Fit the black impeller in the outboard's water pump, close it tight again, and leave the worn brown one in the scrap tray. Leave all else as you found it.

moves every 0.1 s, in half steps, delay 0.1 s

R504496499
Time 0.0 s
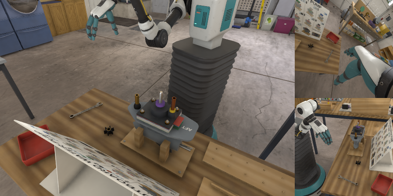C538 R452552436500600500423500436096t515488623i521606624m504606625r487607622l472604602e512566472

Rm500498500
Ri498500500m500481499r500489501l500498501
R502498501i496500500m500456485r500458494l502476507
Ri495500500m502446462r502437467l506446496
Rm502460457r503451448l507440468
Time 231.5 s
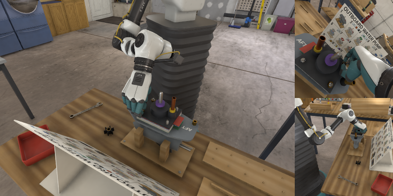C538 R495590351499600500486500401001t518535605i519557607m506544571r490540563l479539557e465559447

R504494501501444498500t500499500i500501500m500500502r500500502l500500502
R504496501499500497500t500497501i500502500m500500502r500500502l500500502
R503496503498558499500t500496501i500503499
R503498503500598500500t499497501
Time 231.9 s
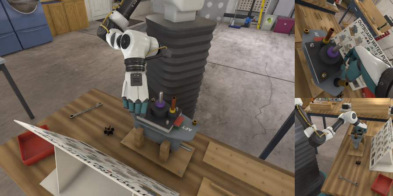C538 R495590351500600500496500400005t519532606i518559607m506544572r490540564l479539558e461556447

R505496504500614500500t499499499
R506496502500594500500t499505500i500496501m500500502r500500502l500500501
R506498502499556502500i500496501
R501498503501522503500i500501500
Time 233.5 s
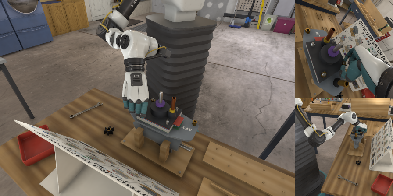C538 R495590351500600500510500401007t518531606i518561607m507544572r491540564l478539557e457552447

Rt500500501m500500502
Rt500500501r500500501l500500502
Ri500501501r500500501
Rm500500501l500500501
hold
Rt500499500
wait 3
R501498503500526500500
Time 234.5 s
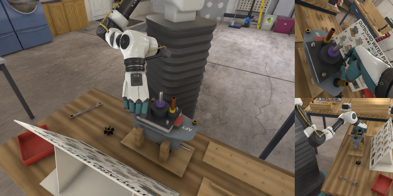C538 R495590351500600500510500401008t518530606i518563608m507544574r491540566l479539559e457552447

R501500503501548498500
R503502503501546498500
Rt500505500i500495500
hold
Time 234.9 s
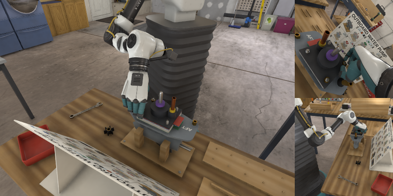C538 R495591351501600500487500401007t518531606i518562608m507544574r491540566l479539559e465558448

Ri501495500
Rt500500499i500499500
Rt500501498i500496497m500500499
Rt500505497i501493496m500500497r500500497l500500497
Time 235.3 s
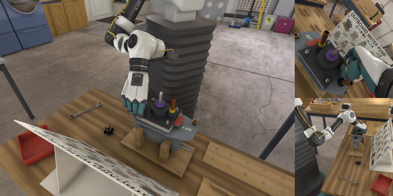C538 R495591351500600500486500401003t518533606i518559608m507544574r491540566l479539559e465558448

R502496501500498500500t501508496i502491495l501500497
R501496503500490500500m500500497r500500497
R501496503499482502500t501509496i502491496m500500497r500500497l501501498
R501494503499484502500m500500497l500500498
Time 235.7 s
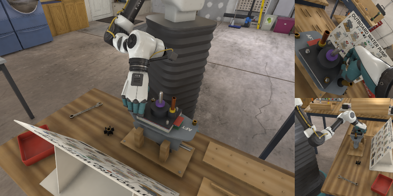C538 R495591351500600500490500400001t518534605i519557607m507544570r491540562l479539556e464558448

R502494501m500500497r500500497l500500498
R502492501m500500497r499500497l500500498
hold
Ri500490495m500500497r500501498l500501498
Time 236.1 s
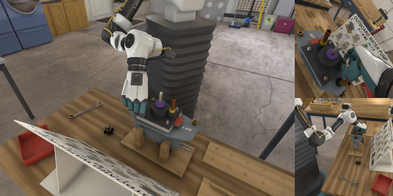C538 R495590351500600500496500400000t517535605i520557608m507544566r490540559l479540553e461556447

R502494501
hold
Ri502490494m500501498r499501499l500501499
hold
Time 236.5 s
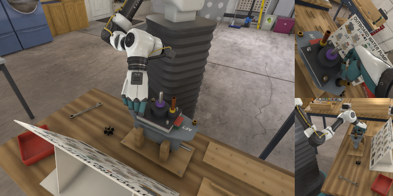C538 R495589351500600500495500400001t518535605i518557608m507544564r490541557l478541552e461555447

hold
R501492503t502507497i502492495r500502499
R501488503t501506498
R502482501t501505498i502493496
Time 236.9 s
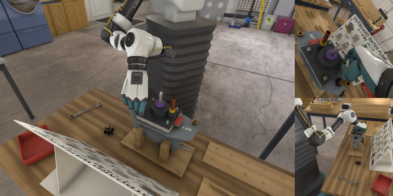C538 R495589351500600500495500400001t518535605i519557608m507545562r490543556l478542551e460555447

R504482501i501494496
Rt500505498i500494497
hold
Rt501504498
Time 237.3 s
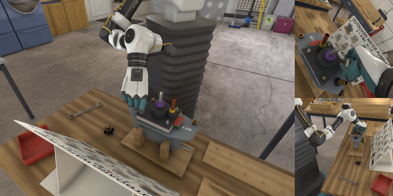C538 R495587351500600500495500400002t518534606i518557608m507545562r490543556l478542551e460554446

Ri501494497
hold
R503494492500508500500
R503488480498522499500t500504499
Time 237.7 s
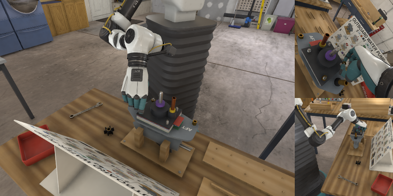C538 R495587351500600500495500400002t519534606i518557608m507545562r490543556l478542551e460554446

R510484459498542499500
R518484441499560497500
R534490431501570498500
R550498435501570498500
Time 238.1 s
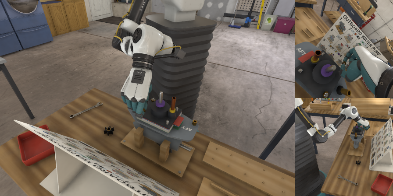C538 R497585341502600499461500408002t519534606i518557608m507545562r490543556l478542551e482562437

R573508447503566499500
R597516459503564499500
R615524472502560501500
R623530485501554503500
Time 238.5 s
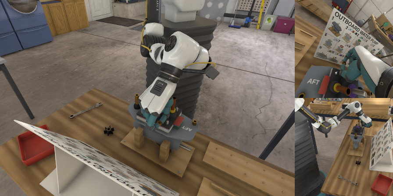C538 R514588332503600500427502432002t519534607i518557608m507545562r490543556l478542551e514560425

R607532497501544504500
R577530503501534504500
R543528504499522504500
R518526504499512502500
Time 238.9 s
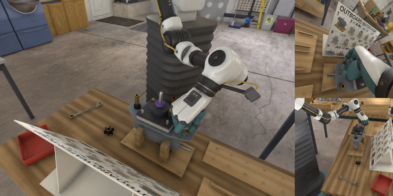C538 R530594331500600500413500452002t519534607i518557608m507545562r490543556l478542551e531553421

R503520503
hold
Rt500503499i501497499
Rt500501500i500500501
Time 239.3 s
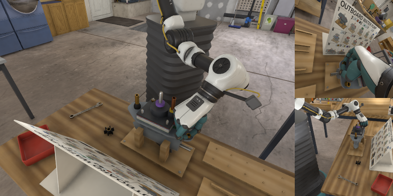C538 R530597331500600500412500453002t518533607i519557608m507545562r490543556l478542551e531553421

Rt500498500i500502500
Rt500495501i499504500
Rt500494500i499507499m500499503r500499502l500499501
Rt499495500i499508500m500499507r500500504l500498504
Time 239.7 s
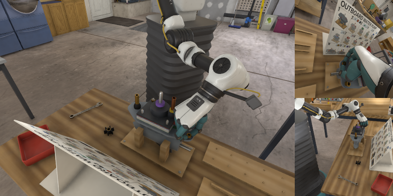C538 R530597331500600500412500453008t518529607i518561608m507544563r490543556l478541551e531553421

Rt499496500m500499508r500499503l500499503
Ri500502500m500500506r500498506l501499505
Rt499501499i500499500m499500505r500498507l501499505
Rt500505499i501496499m499500502r500499504l501499503
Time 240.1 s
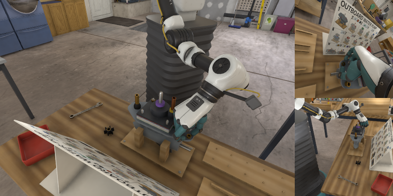C538 R530597331500600500412500453014t518526607i518566607m507543571r490541562l478540556e531553421

Rt500507498i501494498m500500497r500501498l500501498
Rm500500497r500500497l501500497
Ri500497499m500500497r500500497l501501497
Rt500497502i499504502m500499503r500499503l500500502
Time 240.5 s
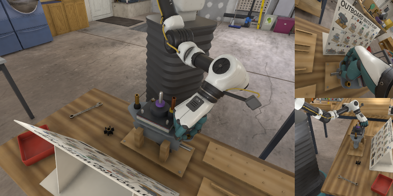C538 R530597331500600500412500453004t517533605i519560606m506543570r490540562l479540556e531553421

Rt500496502r500500504l500500502
hold
R501494504m500501502l500500502
hold
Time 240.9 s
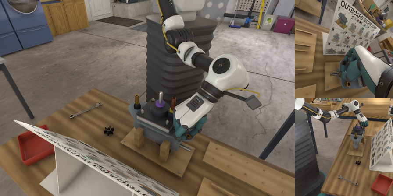C538 R530597331500600500412500453009t517530607i518564608m506543573r490540566l479540558e531553421

hold
hold
R501480503500498500500
R501458504501492498500
R499428510500476494500
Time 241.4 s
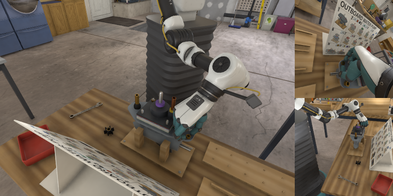C538 R530594331500600501413501451010t517529607i518565608m506543574r490540566l478540559e531553421

R497412522503460491500
R491402539503446492500
R486398552502440494500
R481402567498436499500
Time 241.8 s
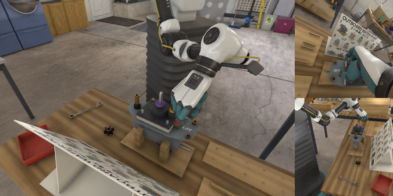C538 R529580336505600502428505431010t517529607i518565608m506543574r490540566l478540559e527557425

R478404575496434505500
R482424570495442507500
R487442555495456507500
R493466533496474505500
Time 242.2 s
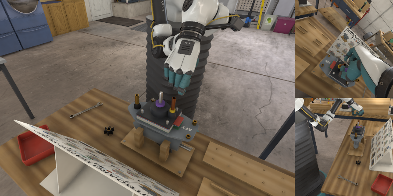C538 R525563350501600501463501407010t517529607i518565608m506543574r490540566l478540559e517564432

hold
hold
hold
hold
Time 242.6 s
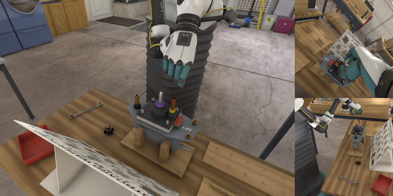C538 R524561351500600500468500405010t517529607i518565608m506543574r490540566l478540559e516565433

B500500499
B502504491
B506510474
B511517455
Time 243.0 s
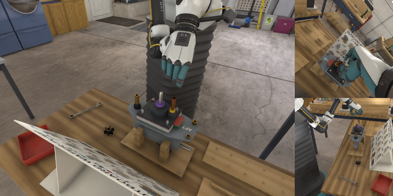C538 R521561352500600500465500406010t517529607i518565608m506543574r490540566l479540559e516565433

B514521443
B515523441
R504498499 B513521446
B510515459
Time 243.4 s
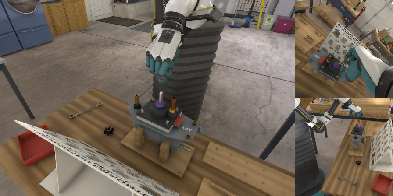C538 R511561356500600500452500412010t517529607i518565608m506543574r490540566l479540559e517565437

B505507479
hold
hold
hold
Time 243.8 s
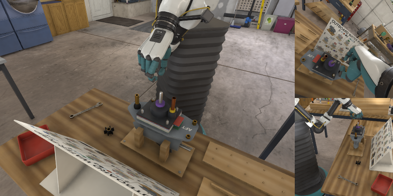C538 R506561357500600500447500415010t517529607i518565608m506543574r490540566l478540559e516565439

hold
hold
hold
hold
